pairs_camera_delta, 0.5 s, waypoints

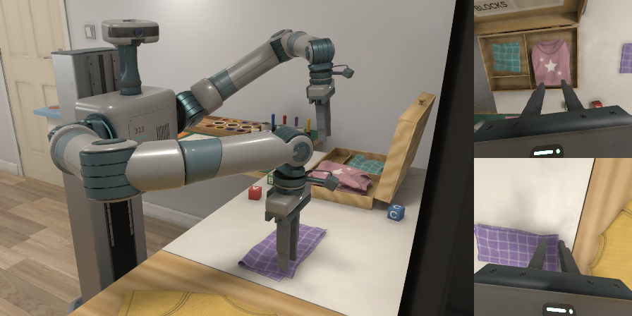R 110 220 905, 1 94 34, -52 30 -80, 30. L 276 -72 1304, 13 93 35, -43 37 -82, 43. Base. Camera 549, -1 -94 -33

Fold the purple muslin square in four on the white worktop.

R: position x=-44 y=-36 z=+13 rotation rx=+2.1 ry=+0.4 rz=-0.9 grip=+8 | L: position x=+0 y=+0 z=+0 | base forward=+0 left=+0 turn_left=+0.0
